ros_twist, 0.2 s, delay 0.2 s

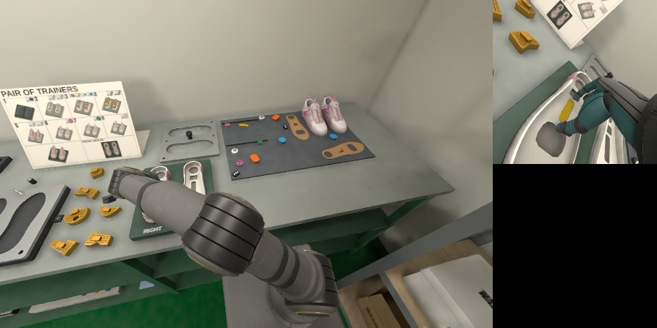R 428 374 856, 0 0 -100, 100 -1 0, 36, tips 12 6 105, 13 72 105, 5 37 56. Base. Head -12 48. Camera 16 143 1390, 65 -14 -74, -21 -98 0

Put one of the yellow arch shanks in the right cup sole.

twist: {linear: {x: 0.049, y: -0.076, z: 0.093}, angular: {x: 0.00, y: 0.02, z: 0.15}}
gripper: {position: 0.027}
thumb: {thumb_x: 0.002, thumb_y: 0.044, thumb_z: -0.002}
index: {index_x: 0.003, index_y: -0.043, index_z: -0.003}
middle: {middle_x: 0.000, middle_y: -0.001, middle_z: 0.011}
cmd_vel: {linear: {x: 0.000, y: 0.000}, angular: {z: 0.00}}
head: {pan: 0.00, tilt: 0.00}
